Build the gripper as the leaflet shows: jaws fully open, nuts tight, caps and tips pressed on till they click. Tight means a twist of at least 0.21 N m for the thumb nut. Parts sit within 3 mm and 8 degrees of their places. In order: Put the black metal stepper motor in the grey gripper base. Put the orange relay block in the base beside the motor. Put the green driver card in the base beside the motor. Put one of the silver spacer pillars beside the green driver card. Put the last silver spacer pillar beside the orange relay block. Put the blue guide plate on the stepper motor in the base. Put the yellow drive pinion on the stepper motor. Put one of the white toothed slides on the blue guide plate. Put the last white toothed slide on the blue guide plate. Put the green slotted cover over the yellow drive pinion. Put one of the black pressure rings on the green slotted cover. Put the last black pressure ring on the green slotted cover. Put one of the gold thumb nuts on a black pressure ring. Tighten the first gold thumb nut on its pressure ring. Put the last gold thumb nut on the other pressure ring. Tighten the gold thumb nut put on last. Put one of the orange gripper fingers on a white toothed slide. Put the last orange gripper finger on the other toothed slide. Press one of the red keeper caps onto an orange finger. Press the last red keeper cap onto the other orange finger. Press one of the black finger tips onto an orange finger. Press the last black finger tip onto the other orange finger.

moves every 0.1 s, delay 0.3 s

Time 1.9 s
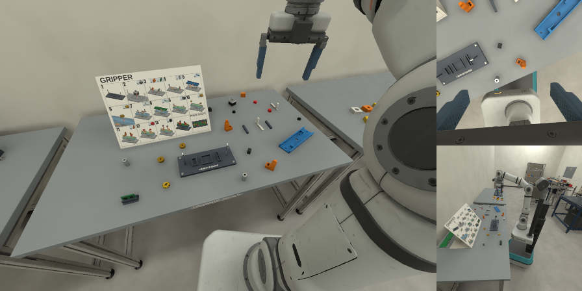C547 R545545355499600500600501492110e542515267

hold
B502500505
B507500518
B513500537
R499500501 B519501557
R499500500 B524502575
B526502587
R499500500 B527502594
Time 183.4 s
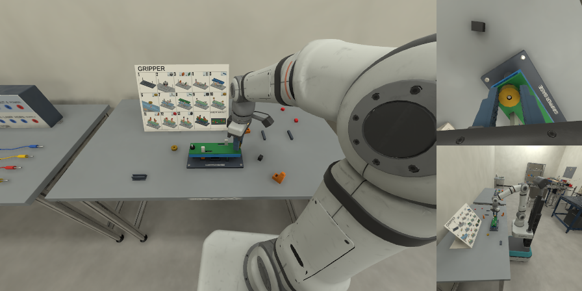C547 R522612355499600500435499424027e540515272

hold
R500500500500501500500
hold
R500500500500501500510
R500500500500501500508
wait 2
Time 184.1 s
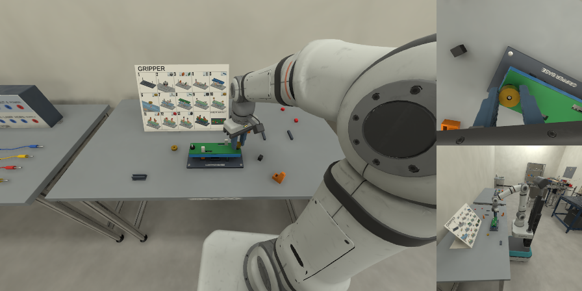C547 R522612355499600500414499448027e540515272

R499497500
R497487500
R492477501500497500514
R479475504500485500500
R467480507500472500500
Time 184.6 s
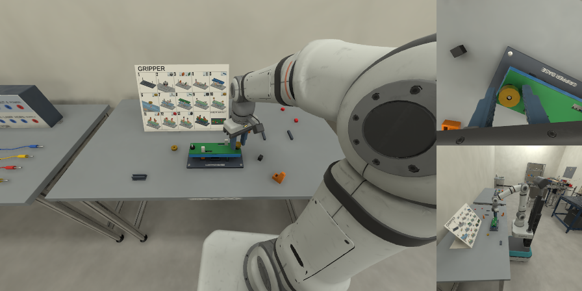C547 R522611355499600499414499449035e540515271

R460490509500465499500
R459497509500464500500
R459502508499463500500
R461503508500463500500
R463502508500463500500
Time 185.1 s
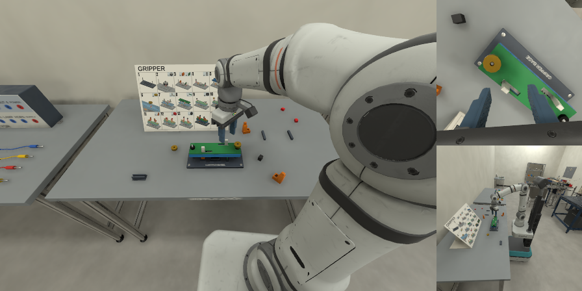C547 R507601358500600500442500419049e537516276

R464502507500463501500
R464502507500463501500
R464502507500463501500
R463502508500463500500
R463502508500464500500
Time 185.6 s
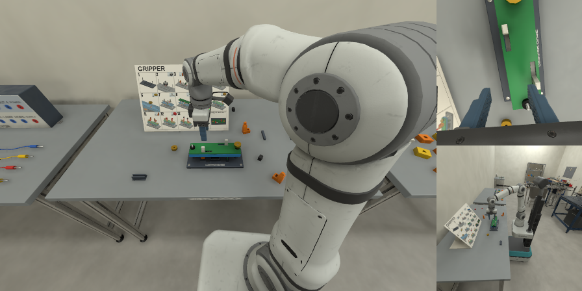C547 R487603362500600500507500400049e529518285

R463503508500464500500
R463506507499463501500
R464514507499463501500
R467523507500464500500
R476530505500467500500
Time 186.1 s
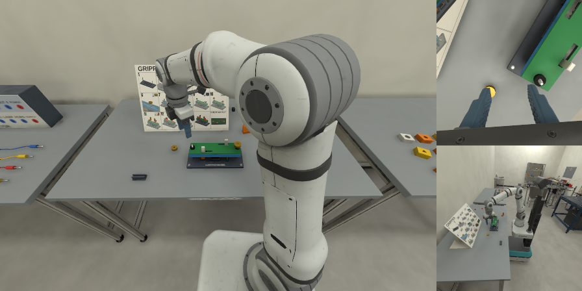C547 R467604367501600500568500427049e518523294

R486534503500472500500
R494532501500484501500
R498525500
R500513500
R501504500500500500500
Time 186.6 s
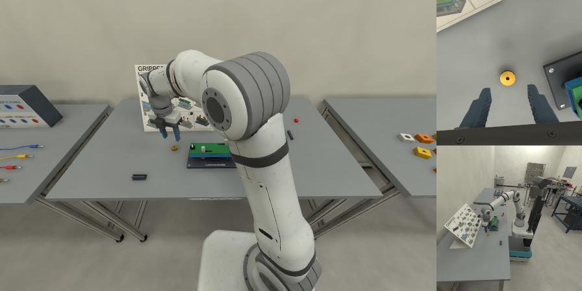C547 R454618369500600500597500477049e509529302

hold
hold
R501506500
R501513499
R501517499500501501500
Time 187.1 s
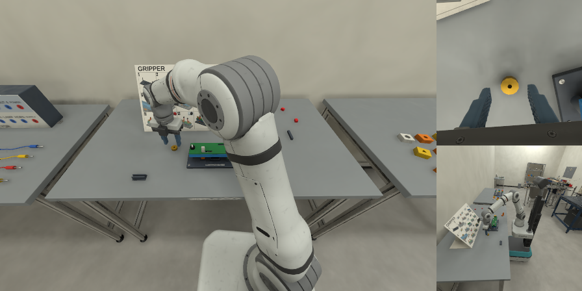C547 R454623370500600500598500479049e508530303

R500515500
R500510500500500500500
R500507500500500500466
R500503500500500500500
R500501500
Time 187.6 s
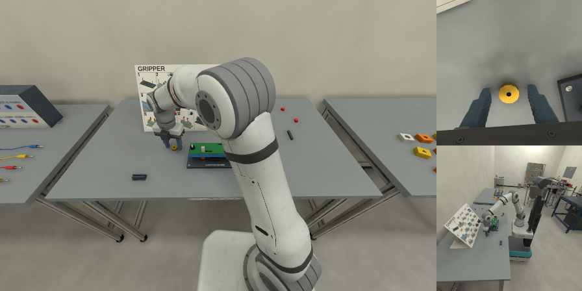C547 R454630369499600500598501478049e507531304

hold
hold
hold
R501499499500499500500
R503492498500493500500
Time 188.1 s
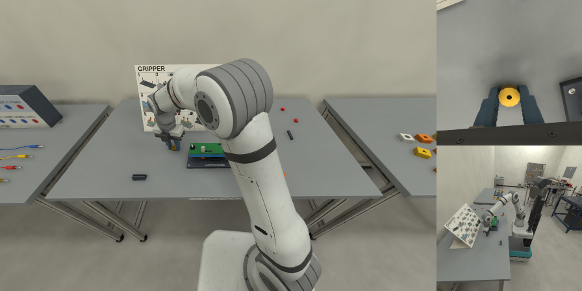C547 R454631369499600500598501478026e507531305

R505484496500485500500
R507480494500476500500
R509482493500469499500
R509484493500466499500
R509486493500465499500
R510486493500465500500
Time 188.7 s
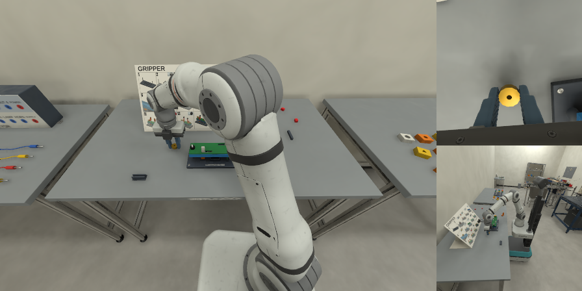C547 R457625367499600500600501505026e511528301

R510487493500465500500
R509487494500465499500
R509488494500465499500
R509488493499465500500
R509487493500465500500
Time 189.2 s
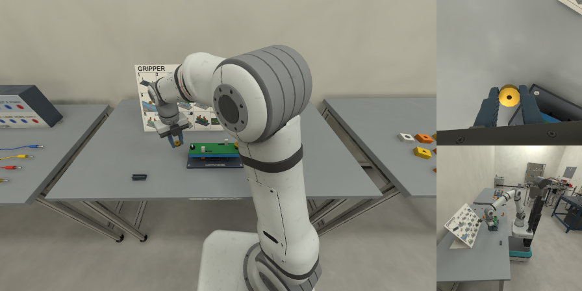C547 R462618364500600500576500565026e516524295

R508487493500465500500
R509488493500465499500
R509488493500465499500
R509488493499465500500
R510487492499465500500
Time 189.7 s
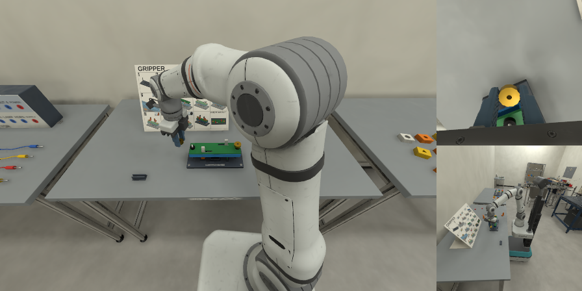C547 R466611360500600500522500598026e521521290

R511488492500465500500
R512488490500465500500
R513491490499466500500
R510500492499474500500
R507509495500483500500
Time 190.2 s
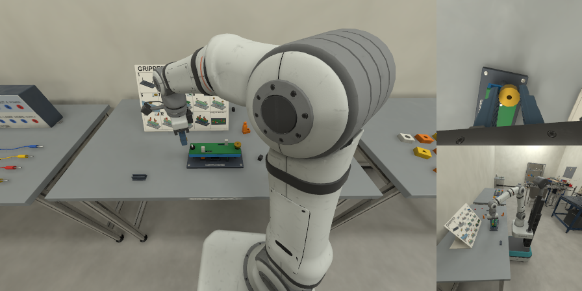C547 R472605356499600500458499591026e526518284

R503509498500491500500
hold
R500500500
hold
hold
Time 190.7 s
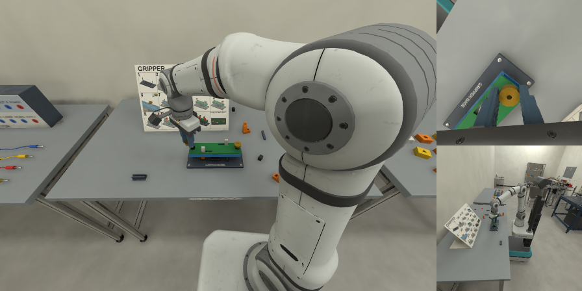C547 R475606353499600499429500571026e528518282

R502501502
R504503504
R506504505
R505503505
R503502503
R501503501
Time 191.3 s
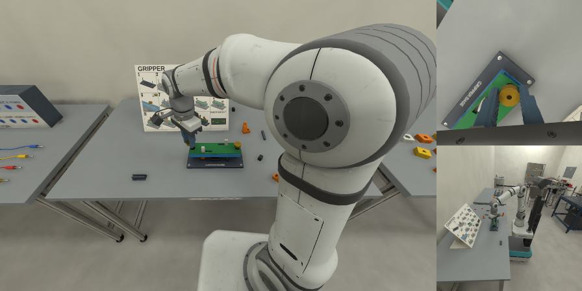C547 R477607354499600499429500571026e528518283

R500503500
R500503500
R500503500
R500504500
R500504500
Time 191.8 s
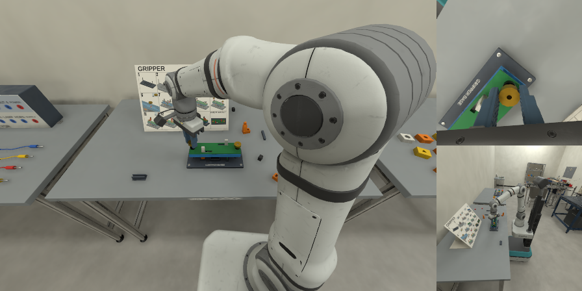C547 R478609355499600500429500571026e528518283

R500504500
hold
hold
R500500499500523500500
R500501500500547500500
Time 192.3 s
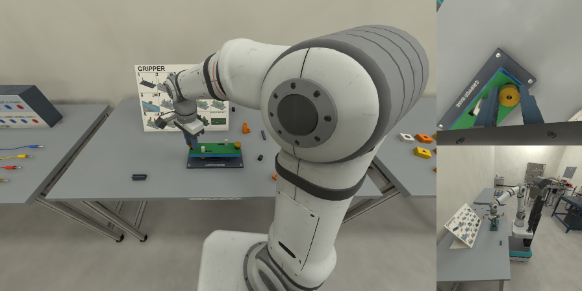C547 R478611355499600499429500571026e527518284

R500501500500557500500
R500501500500557500500
R500501500500557500500
R500500500500558500500
R500500500500558500500
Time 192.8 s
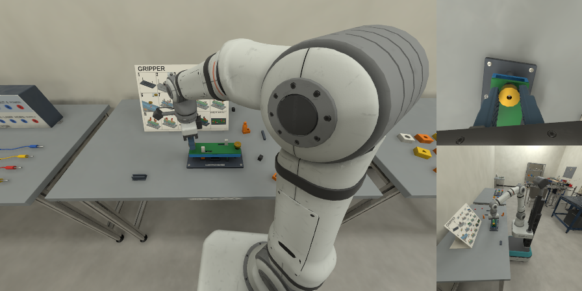C547 R478611355499600500497500600026e527518284

R500500500500557500500
R500500500500557500500
R501500500500557500500
R501500500500558500500
R501500500500558500500
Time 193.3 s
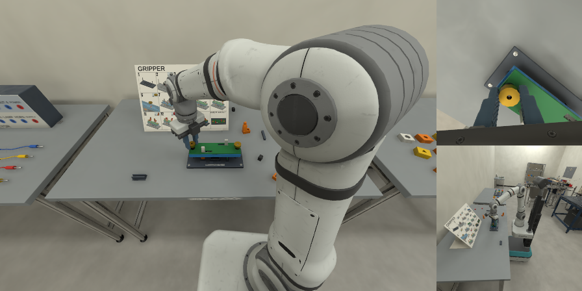C547 R478611355499600500585501552026e527518284

R501500499500557500500
R501500499500557500500
R501500499500557500500
R501500499500557500500
R501500499500557500500
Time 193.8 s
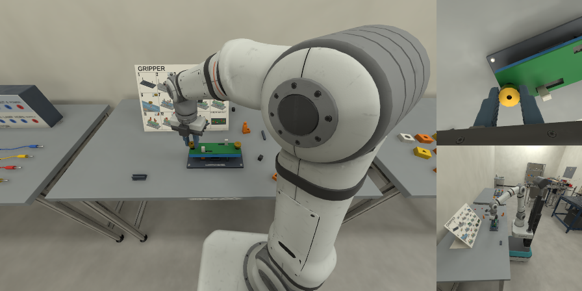C547 R478611355499600500587501451026e527518284

R501500499500558500500
R500500499500558500500
R500500499500557500500
R500500499500557500500
R500500499500554500510
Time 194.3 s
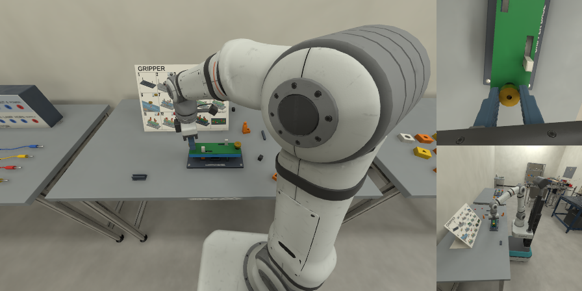C547 R478611355499600500500500400026e527518284

R500500499500534500509
R500500499500512500500
R500500500500502500500
R500500500500496500500
R500499500500475500500
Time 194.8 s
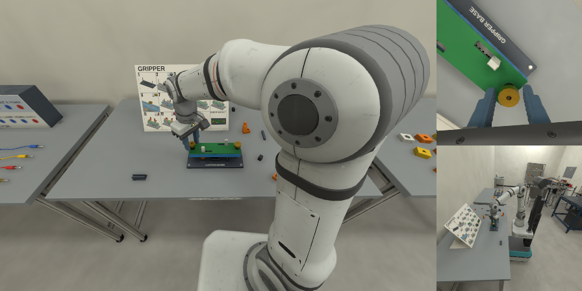C547 R478611355499600500434499425036e527518284

R500499501500453500500
R500500501500442500500
R501500500500440500500
R501500500500440500500
R500500500500440500500
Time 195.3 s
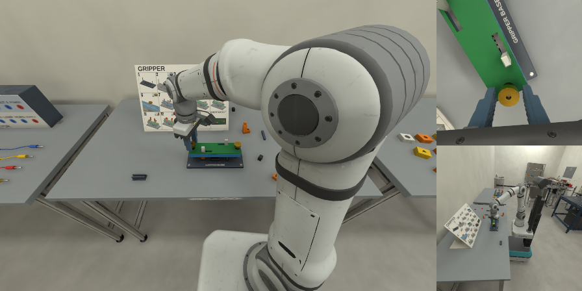C547 R478611355500600500484500401035e527518284

R499500501500440500500
R500500500500440500500
R500500500500440500500
R500500500500440499500
R499499500500440499500
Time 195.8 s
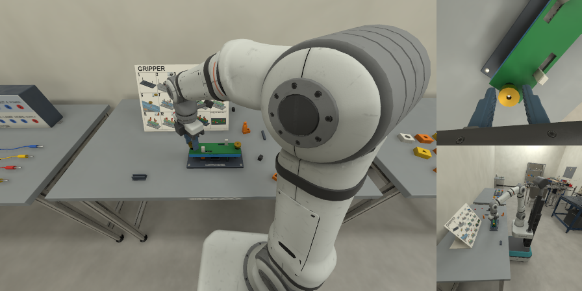C547 R478611355499600500581501442035e527518284

R499499500500440500500
R500500500500440500500
R500500500500440500500
R500500500500440500500
R500500500500440500500
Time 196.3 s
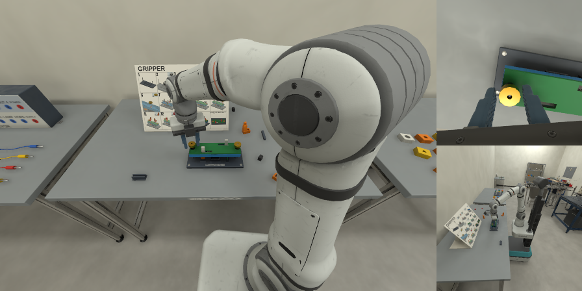C547 R478611355499600500582500557035e527518284

R500500499500440499500
R500500499500440499500
R500500500500440500500
R500500500500440500500
R500500500500440500500
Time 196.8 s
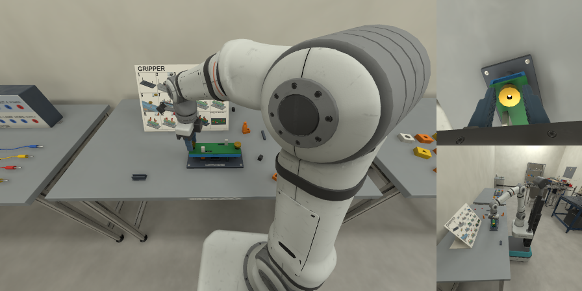C547 R478611355499600500497500600035e527518284

R500499499500440500500
R501499500500440500500
R500500500500440500500
R500500500500440500500
R500500500500444500500
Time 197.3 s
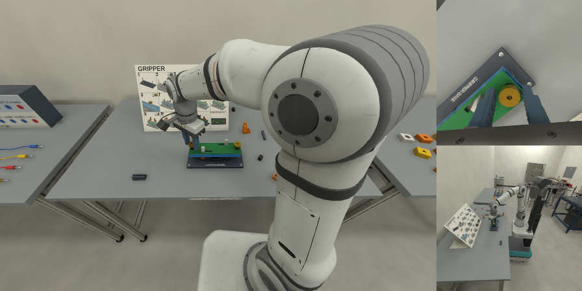C547 R478611355499600500409499542035e527518284

R501500500500465500500
R500500500500487500500
hold
hold
R500500500500501500480
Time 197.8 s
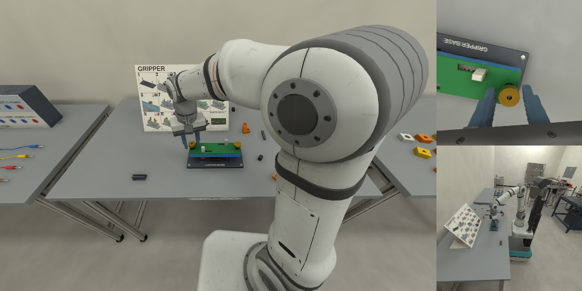C547 R478611355499600499405499468035e527518284

hold
R500500500500500500500
hold
hold
hold
R500500500500504500500
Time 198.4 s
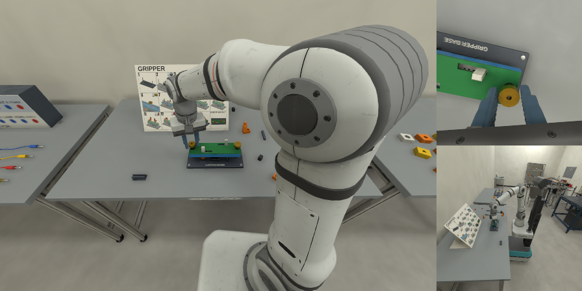C547 R478611355499600499405499468027e527518284

R500500500500525500500
R500500500500547500500
R500500500500557500500
R500500500500559500500
R500500500500560500500
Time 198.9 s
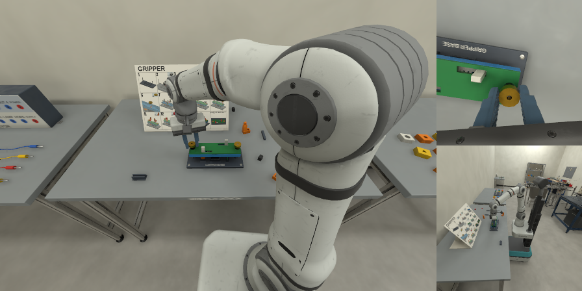C547 R478611355499600499400499493026e527518284

R500500500500561500500
R500500500500560500500
R500500500500560500500
R500500500500560500500
R501500500500560500500
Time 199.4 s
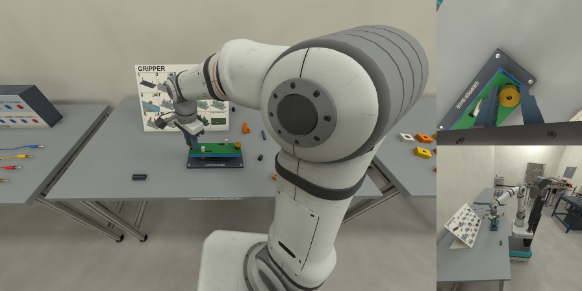C547 R478611355499600499448500585026e527518284

R501500500500560500500
R501500500500560500500
R501500500500560500500
R501500500500560500500
R501500499500560500500
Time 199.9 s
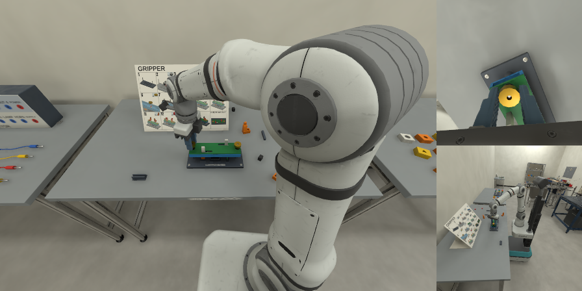C547 R478611355499600500553501585026e527518284

R501500499500560499500
R501500499500560500500
R501500499500560500500
R501500499500560500500
R501500499500560500500
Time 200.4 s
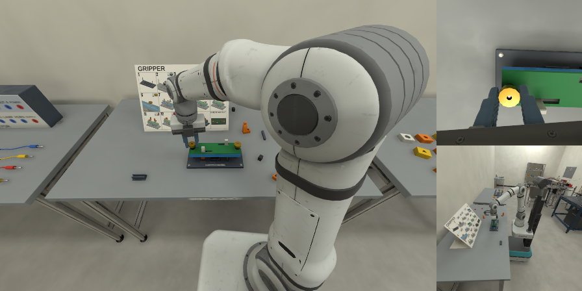C547 R478611355499600500600501491026e527518284

R500500499500560500500
R500500499500560500500
R500500499500560500500
R500500499500560500500
R500500499500561500500
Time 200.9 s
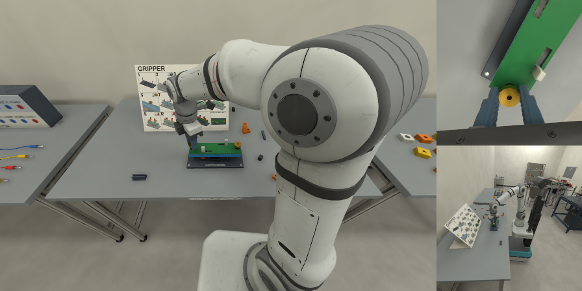C547 R478611355500600500536500407026e527518284

R500500499500557500510
R500500499500535500508
R500500499500513500500
R500499500
R500499501500496500500
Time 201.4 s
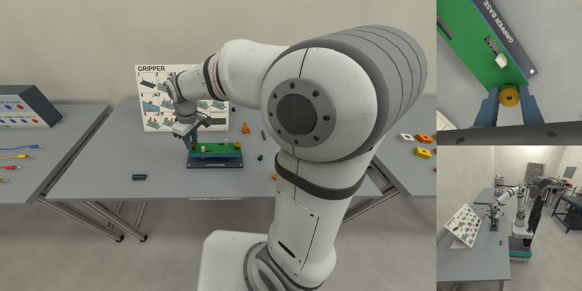C547 R478611355500600499437499422027e527518284

R500500501500475500500
R500500500500453500500
R500500500500442500500
R500500500500440500500
R500500500500440500500
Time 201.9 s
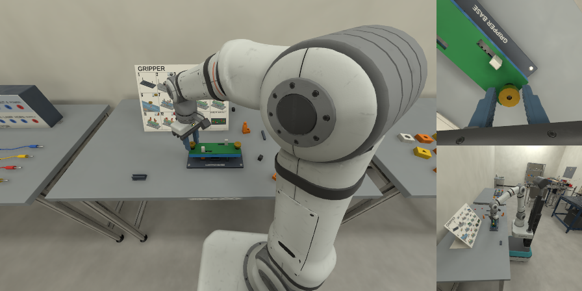C547 R478611355500600499453499412034e527518284

R500500500500440500500
R500499500500440500500
R500499501499440500500
R500500501499440500500
R500500500500440500500
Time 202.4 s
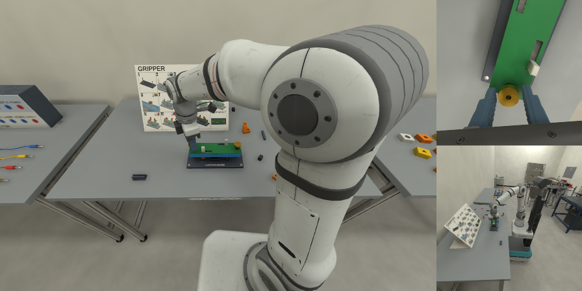C547 R478611355500600500558500419034e527518284

R500500499500440500500
R500500500500440500500
R499500501500440500500
R499500500500440500500
R500500499500440500500
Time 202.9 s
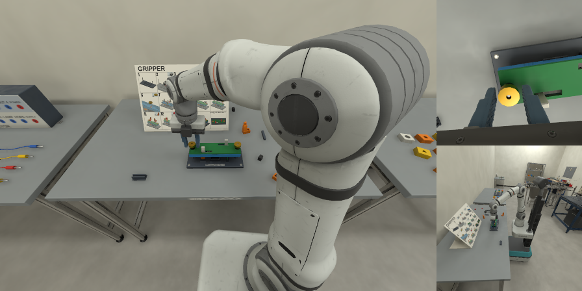C547 R478611355499600500599501516034e527518284

R500500499500440500500
R500499500500440500500
R500499500500440500500
R500500500500440500500
R500500499500440500500
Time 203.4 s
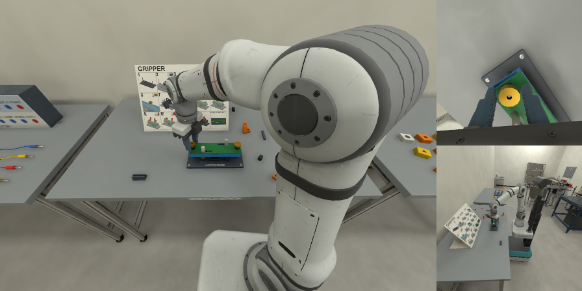C547 R478611355499600500530501595034e527518284

R500500499500440500500
R500500500500440500500
R500500500500440500500
R500500500500440500500
R501500500500440500500
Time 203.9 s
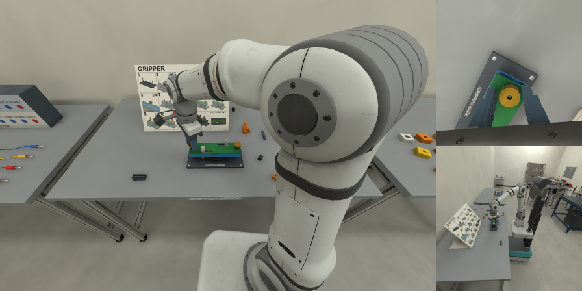C547 R478611355499600499428500570034e527518284

R501500500500444500500
R500500500500465500500
R500499500500487501500
hold
hold
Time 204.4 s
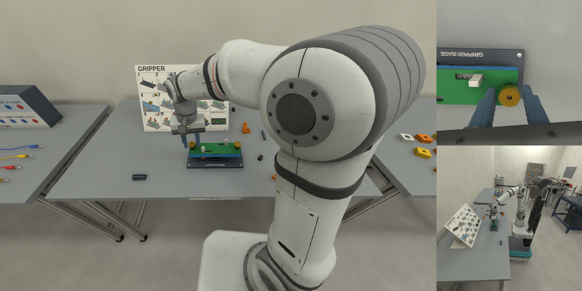C547 R478611355500600499405500470034e527518284

R500500499500520500500
R500500500500537500480
R500500500500528500500
hold
R500500500500502499500
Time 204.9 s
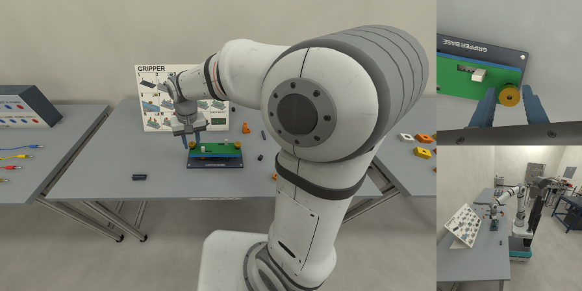C547 R478611355499600499400499494031e527518284

R500500500500504499500
R500500500500523500500
R500500500500544500500
R500500500500555500500
R500500500500557500500
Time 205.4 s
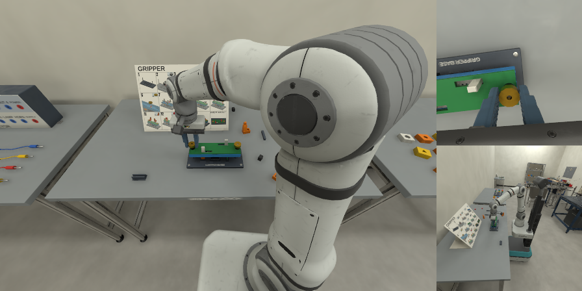C547 R478611355499600499400499510026e527518284

R500500500500557500500
R500500500500557500500
R501500500500557500500
R501500500500557500500
R501500500500557500500
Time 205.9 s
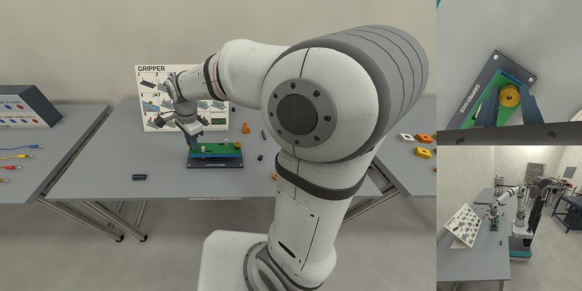C547 R478611355499600500455500589026e527518284

R501500500500557500500
R501500500500557500500
R501500500500558500500
R501500499500558500500
R501500499500557500500
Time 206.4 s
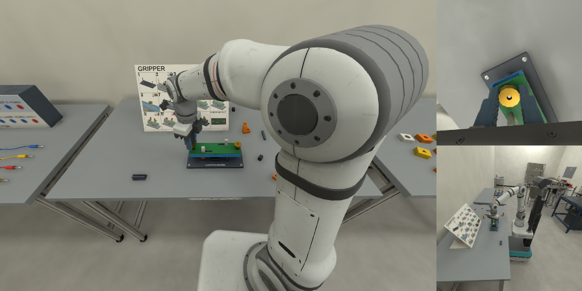C547 R478611355499600500555501583026e527518284

R501500499500557500500
R501500499500557500500
R501500499500557500500
R501500499500557500500
R500500499500557500500
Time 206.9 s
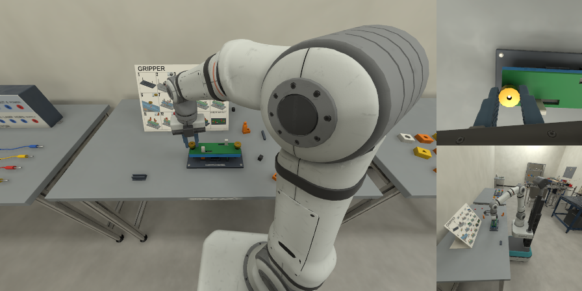C547 R478611355499600500600501493026e527518284

R500500499500557500500
R500500499500557500500
R500500499500557500500
R500500499500557500500
R500500499500557500500
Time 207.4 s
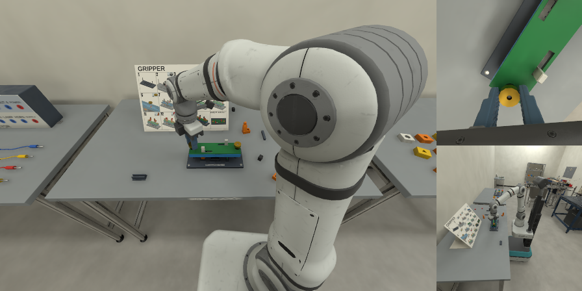C547 R478611355500600500543500410026e527518284

R500500499500557500500
R500500499500554500510
R500500499500534500509
R500500500500513500500
hold
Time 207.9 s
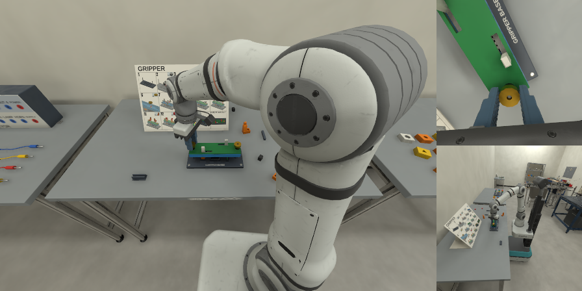C547 R478611355500600499444499417026e527518284

R500500500500496500500
R500500500500475500500
R500500500500453500500
R500500500500442500500
R500499500500440500500
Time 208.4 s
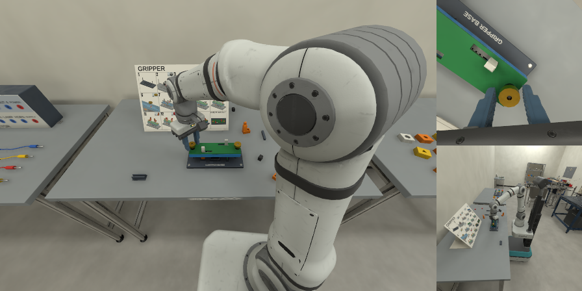C547 R478611355500600499432499427035e527518284

R500499501500440500500
R500500501500440500500
R500500500500440500500
R500500500499440500500
R500500500499440500500
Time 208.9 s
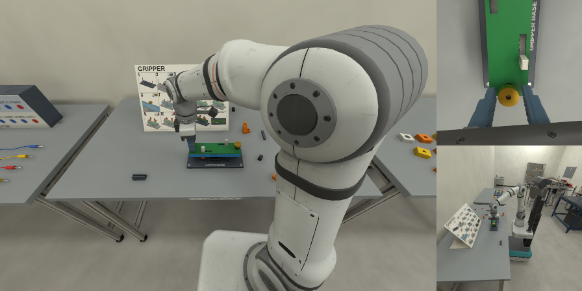C547 R478611355500600500541500409035e527518284

R500500501500440500500
R500500500500440500500
R500500500500440500500
R499500500500440500500
R499499499500440500500
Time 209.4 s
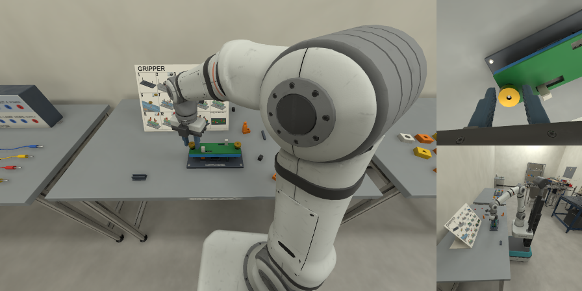C547 R478611355499600500599501485035e527518284

R500499499500440500500
R500500500500440500500
R500500500500440500500
R500500500500440500500
R500500499500440500500
